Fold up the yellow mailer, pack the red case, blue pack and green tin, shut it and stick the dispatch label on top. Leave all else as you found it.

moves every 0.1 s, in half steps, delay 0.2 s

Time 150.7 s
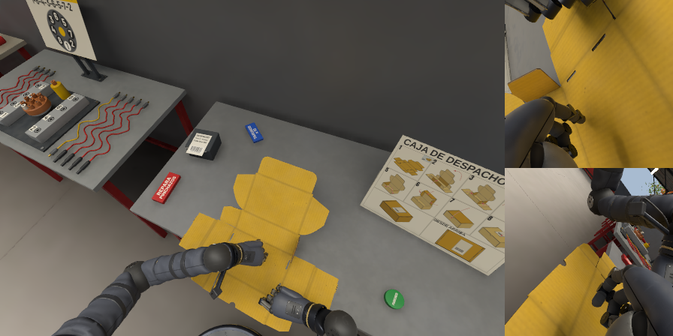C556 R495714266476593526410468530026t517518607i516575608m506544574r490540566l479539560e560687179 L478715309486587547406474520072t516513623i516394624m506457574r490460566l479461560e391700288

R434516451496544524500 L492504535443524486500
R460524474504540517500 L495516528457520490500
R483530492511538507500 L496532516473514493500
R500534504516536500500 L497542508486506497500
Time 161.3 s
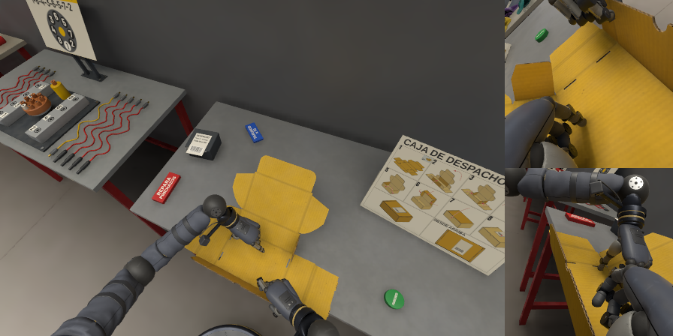C556 R490710272462592512453469583026t516518606i516575608m506544574r490540566l479539560e542703177 L477721317502600500412501547069t515512622i515399625m506457574r490460566l479461560e393696291

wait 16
R529514487504488502500e512490477
R555524475508476503500e526476462
R557514490514470499500e526478482
R541496516521470494500
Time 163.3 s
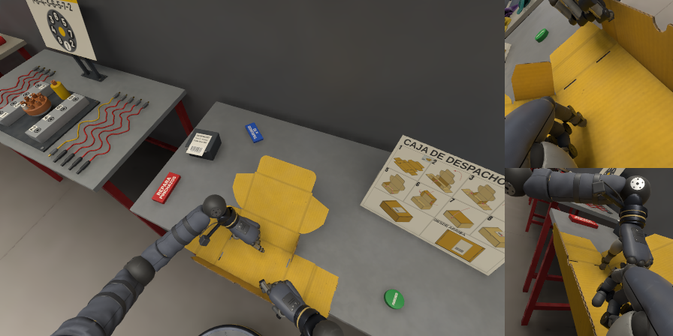C556 R492711271461591512450468581026t516518606i516575608m506544574r490540566l479539560e543702176 L477721317501600500412501547069t515512622i515399625m506457574r490460566l479461560e393696291

R521486534529466491500t501500501
R504482545535462491500
R489484547537462494500
R476490544536462498500t499501500
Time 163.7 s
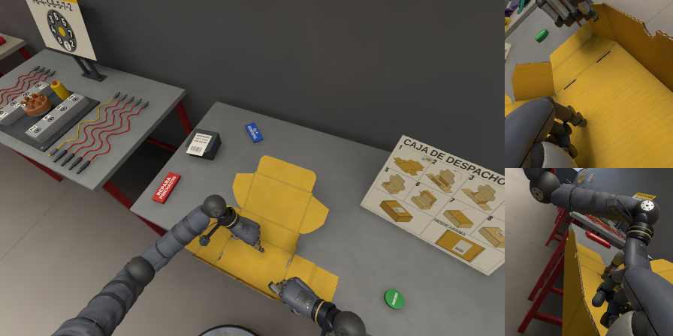C556 R501712273461590517432459561026t517518606i516575608m506544574r490540566l479539560e547699177 L477721317502600500412501547069t515512622i515399625m506457574r490460566l479461560e393696291

R464494537534464501500t498501499
R457498528532468505500
R450502513527472507500t498501499
R448504501522476506500t498501499
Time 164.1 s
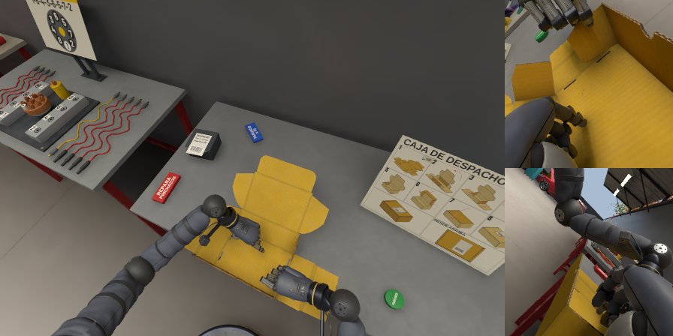C556 R495709282455584530418447524026t517518607i516575608m506544574r490540566l479539560e544702189 L477721317502600500412501547069t515512622i515399625m506457574r490460566l479461560e393696291

R446508493516480504500
R449514485512484503500
R454518477512486503500t501501500
R464518476510488503500
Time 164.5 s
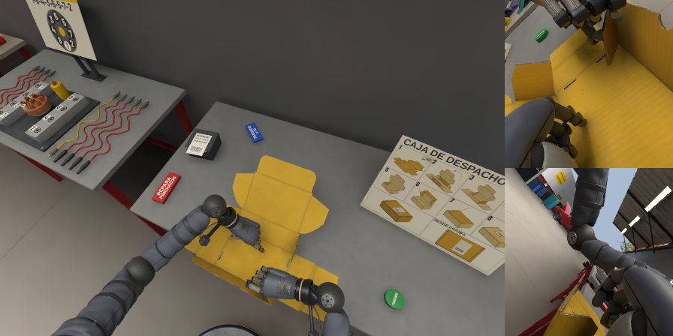C556 R483709282446577534418442501025t515519606i516575608m506544574r490540566l479539560e538705194 L477721317502600500412501547069t515512622i515399625m506457574r490460566l479461560e393696291

R495502493500498500500t502500500
R527486515490510499500
R546480521486516497500
R551484517486518497500 Li502508502
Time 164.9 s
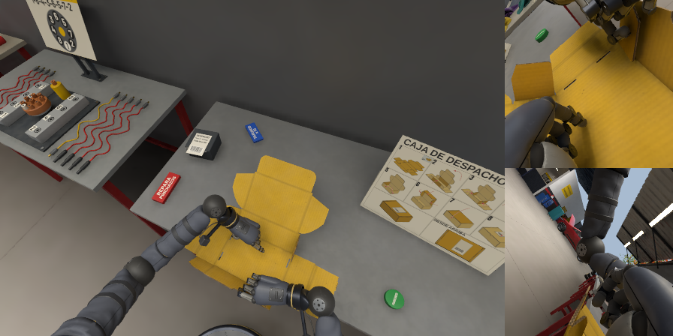C556 R479711279444575534419442495025t516519606i516575608m506544574r490540566l479539560e535707192 L477721317502600500412501547069t515512622i515399625m506457574r490460566l479461560e393696291

R554488507482522494500t501499501
R554492499478524494500t500499501
R560494486484518496500
R567498470490510501500t499500500
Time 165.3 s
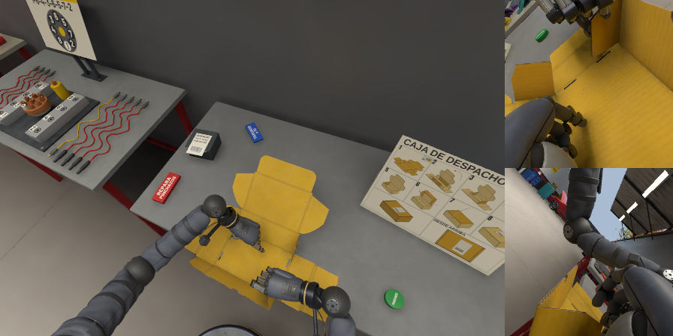C556 R490707281452581533418445514026t517519606i516575608m506544574r490540566l479539560e541704192 L477721317501600500412501547069t515512622i515399625m506457574r490460566l479461560e393696291

R580506460489508505500
R591516457485512507500
R595524453483516506500
R597530451481518506500
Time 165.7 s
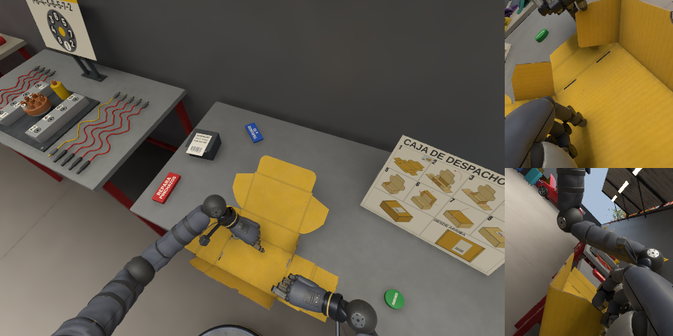C556 R506708274453583529420446527026t516518607i516575608m506544574r490540566l479539560e547700183 L477721317501600500412501547069t515512622i515399625m506457574r490460566l479461560e393696291

R591536457483516506500i500500499
R578540463485512507500
R555548473489510505500
R532554485492506501500
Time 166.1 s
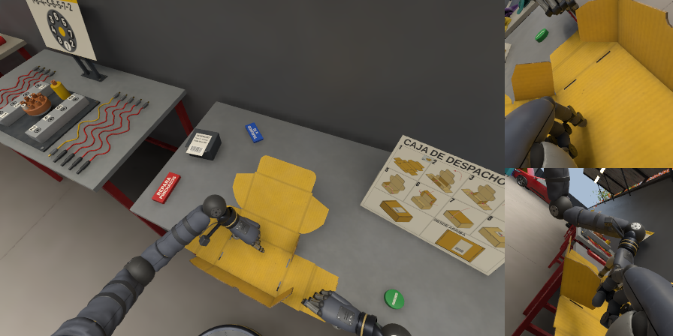C556 R526714263452584525428446543026t516518607i516575607m506544574r490540566l479539560e551695170 L477721317502600500412501547069t515512622i515399625m506457574r490460566l479461560e393696291

R506550499
R489540511
R472526519500500500500
R463504525
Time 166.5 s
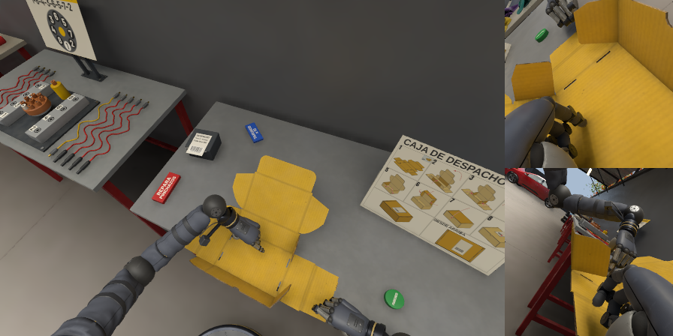C556 R531725260452584523430447548026t516518607i516575607m506544574r490540566l479539560e550696167 L477721317501600500412501547069t515512622i515399625m506457574r490460566l479461560e393696291

R472468519
R483434512
R487418511
R481418512
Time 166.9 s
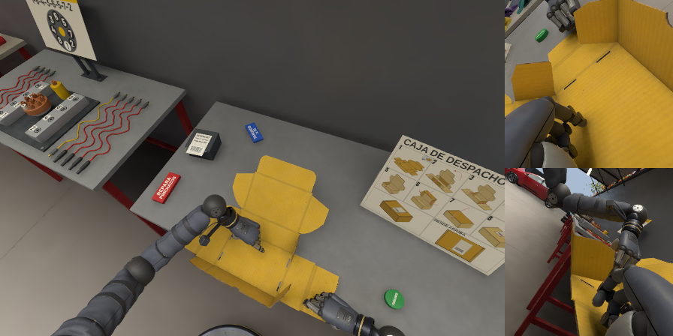C556 R525722264452584523430447548026t516518607i516575607m506544574r490540566l479539560e548698169 L477721317501600500412501547069t515512622i515399625m506457574r490460566l479461560e393696291

R472424517
R464428523e518486522
R455434526 Li502507502
R451440529
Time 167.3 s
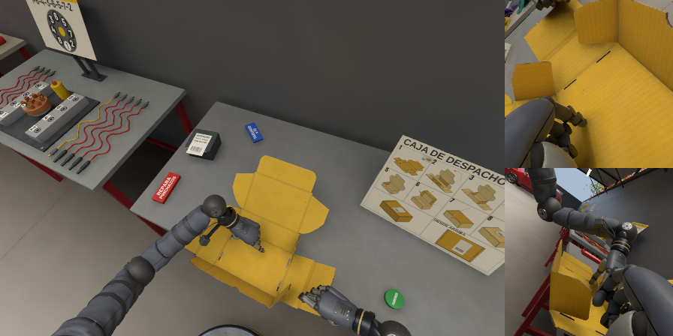C556 R521707266452585523430447548026t516518607i516575607m506544574r490540566l479539560e552695171 L477721317501600500412501547069t515512622i515399625m506457574r490460566l479461560e393696291

R443448533
R438454536
R432464538t500501499
R441476532 Li502506501
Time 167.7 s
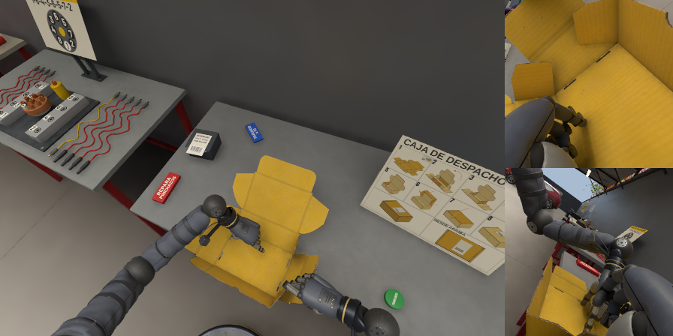C556 R510693272452585523430447548026t516518607i516575607m506544574r490540566l479539560e554693179 L477721317501600500412501547069t515512622i515399625m506457574r490460566l479461560e393696291

R495498506
R557522473
R583544458t501500500
R580558460 Li502507502
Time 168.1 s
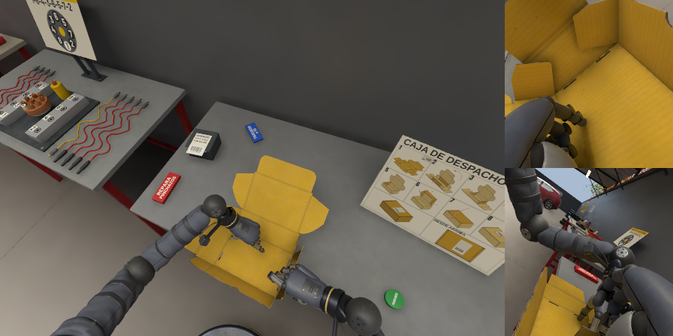C556 R502689276452585523430447548025t516519606i516575607m506544574r490540566l479539560e553694187 L477721317501600500412501547069t516511622i515399625m506457574r490460566l479461560e393696291

R570572467 Li502508502
R561572472t499500500 Li502509502
R549536475498500496500 Li502510502
R536492479497502490500
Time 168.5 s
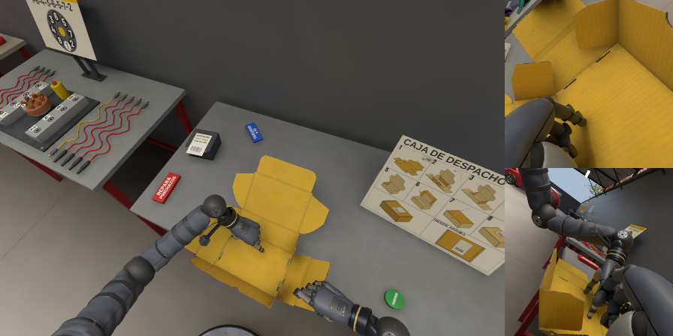C556 R517700268451584523431446548026t517519606i516575607m506544574r490540566l479539560e553693173 L477721317501600500412501547069t515511622i515399625m506457574r490460566l479461560e393696291

R516466498494504479500
R498458520493506469500
R482454542492508461500
R475454550492510459500
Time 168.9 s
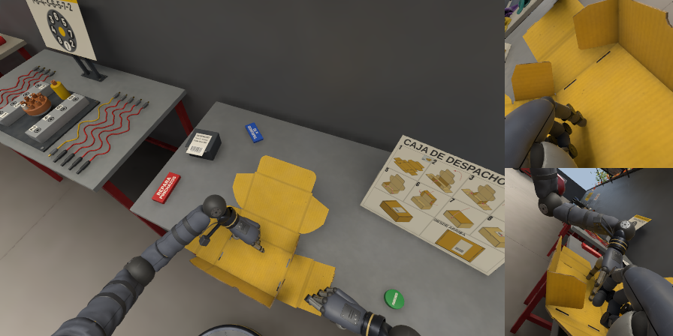C556 R525700265461590522426456551025t516519606i516575607m506544574r490540566l479539560e556689169 L477721317502600500412501547069t515512622i515399625m506457574r490460566l479461560e393696291

R482468536497508474500
R493488513499504490500
R500500502
hold
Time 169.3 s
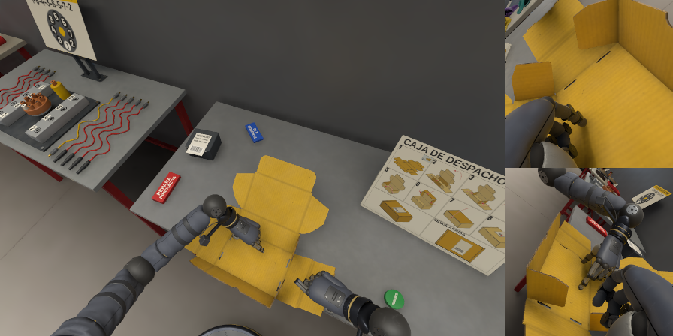C556 R522692272484597520421476557025t516519606i516575607m506544574r490540566l479539560e562683181 L477721317501600500412501547069t516512622i516399625m506457574r490460566l479461560e393696291

hold
Rt500500501i500500501
Rt501496505i499507504m500501504r500500501
Rt501482513i500524507m499512524r499501515l500499506
Rt501466512i502542503m498546540r496523541l499505528
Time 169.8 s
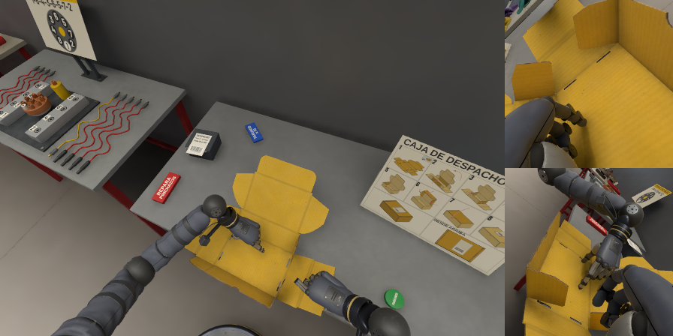C556 R522692272485597520421476557026t516519607i516576608m506544575r490540566l479539560e562683181 L477721317501600500412501547069t516512622i515399625m506457574r490460566l479461560e393696291

Rt499455499i504541497m498577529r494563544l494539544
Rt497463488i505526494m499573507r496580523l491580522
Rt497480488i504513494m500543492r500559500l492575496
Rt499493493r503526493l496542481
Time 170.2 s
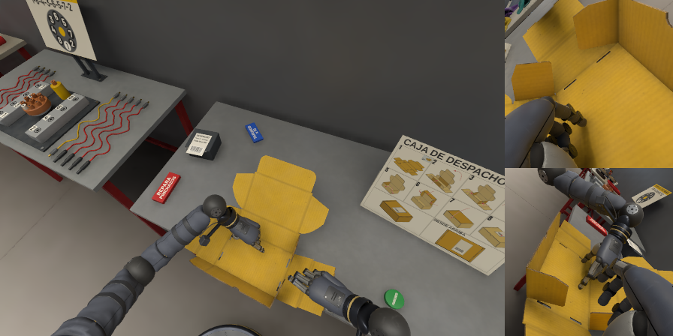C556 R522692272485597520421476557096t517477617i518621611m504603617r485581615l477561601e562683181 L477721317501600500412501547069t516512622i516399625m506457574r490460566l479461560e393696291

Rt500498497r502514492
Rl499506493
hold
Rr500502499
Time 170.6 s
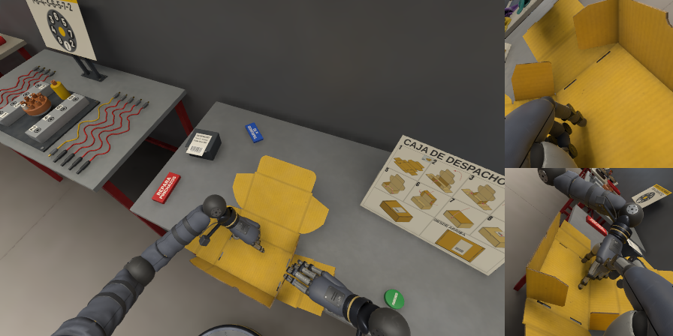C556 R522692272485597520421476557096t515464607i521629607m504630608r487625608l471621588e562683181 L477721317501600500412501547069t516512622i516399625m506457574r490460566l479461560e393696291

hold
hold
hold
hold
Li501510502
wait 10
Li502510503
hold
hold
Li502509502
